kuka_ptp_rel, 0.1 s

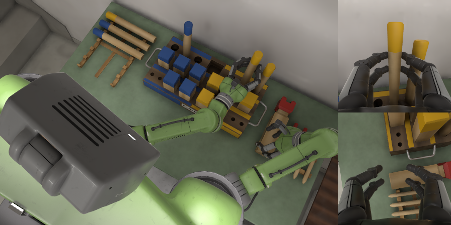R joints 34 -21 81 41 86 -150 45, 427 -317 120, 2 44 -90, 99 -16 -6, 52, tips 18 -34 146, 18 34 146, -18 34 146, -18 -34 146. L joints -48 5 16 75 85 45 -21, 608 -151 211, 99 -16 0, -16 -99 0, 23, tips 19 20 146, 18 -20 146, -18 -19 146, -18 20 146. Torso joints 725. Base. Camera 50 -157 1199, 26 17 -95, 50 -87 -2

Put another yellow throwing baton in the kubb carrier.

R: GRIP(52.2)
L: PTP_REL {A1 -0.02, A2 0.43, A3 -0.74, A4 -0.67, A5 -1.20, A6 -0.07, A7 1.59}
L: GRIP(8.3)
